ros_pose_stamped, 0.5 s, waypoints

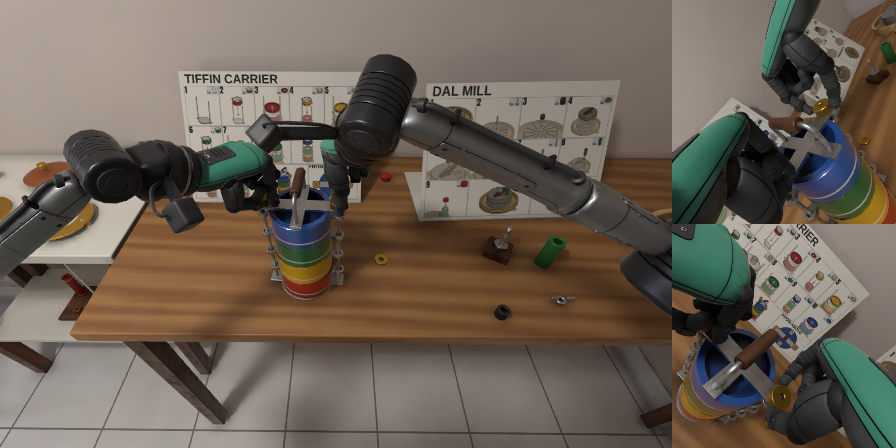R 477 -2 220, 0 0 -100, 98 19 0, 16, tips 16 26 124, 14 70 126, 6 44 69, -10 41 63, -21 40 56. L 480 100 212, 26 -26 -93, -66 66 -36, 0, tips 21 -44 80, 17 -51 125, 7 -44 75, -10 -40 66, -22 -39 59. Base. Head 0 42. Camera 110 0 543, 70 0 -72, 0 -100 0
right_pose: {position: {x: 0.4771, y: -0.0024, z: 0.2197}, orientation: {x: 0.635, y: 0.773, z: -0.001, w: 0.000}}
right_gripper: {position: 0.0159}
right_thumb: {thumb_x: 0.0162, thumb_y: 0.0262, thumb_z: 0.1241}
right_index: {index_x: 0.0144, index_y: 0.0698, index_z: 0.1257}
right_middle: {middle_x: 0.0065, middle_y: 0.0444, middle_z: 0.0692}
right_ring: {ring_x: -0.0098, ring_y: 0.0410, ring_z: 0.0628}
right_little: {little_x: -0.0211, little_y: 0.0403, little_z: 0.0561}
left_pose: {position: {x: 0.4797, y: 0.1001, z: 0.2123}, orientation: {x: -0.376, y: 0.908, z: -0.170, w: 0.071}}
left_gripper: {position: 0.0000}
left_thumb: {thumb_x: 0.0210, thumb_y: -0.0439, thumb_z: 0.0803}
left_index: {index_x: 0.0167, index_y: -0.0507, index_z: 0.1253}
left_middle: {middle_x: 0.0066, middle_y: -0.0435, middle_z: 0.0748}
left_ring: {ring_x: -0.0100, ring_y: -0.0402, ring_z: 0.0665}
left_little: {little_x: -0.0219, little_y: -0.0387, little_z: 0.0593}
base: {forward: 0.0000, left: 0.0000, turn_left: 0.000}
head: {pan: 0.000, tilt: 0.734}

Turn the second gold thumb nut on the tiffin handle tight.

right_pose: {position: {x: 0.4785, y: -0.0025, z: 0.2183}, orientation: {x: 0.635, y: 0.773, z: -0.002, w: 0.000}}
right_gripper: {position: 0.0014}
right_thumb: {thumb_x: -0.0002, thumb_y: 0.0368, thumb_z: 0.1244}
right_index: {index_x: 0.0294, index_y: 0.0598, index_z: 0.1249}
right_middle: {middle_x: 0.0064, middle_y: 0.0444, middle_z: 0.0693}
right_ring: {ring_x: -0.0099, ring_y: 0.0410, ring_z: 0.0630}
right_little: {little_x: -0.0207, little_y: 0.0403, little_z: 0.0560}
left_pose: {position: {x: 0.4802, y: 0.1009, z: 0.2009}, orientation: {x: -0.377, y: 0.910, z: -0.161, w: 0.066}}
left_thumb: {thumb_x: 0.0210, thumb_y: -0.0440, thumb_z: 0.0803}
left_index: {index_x: 0.0167, index_y: -0.0518, index_z: 0.1253}
left_middle: {middle_x: 0.0061, middle_y: -0.0433, middle_z: 0.0751}
left_ring: {ring_x: -0.0100, ring_y: -0.0399, ring_z: 0.0663}
left_little: {little_x: -0.0221, little_y: -0.0384, little_z: 0.0598}
base: {forward: -0.0002, left: -0.0001, turn_left: 0.000}
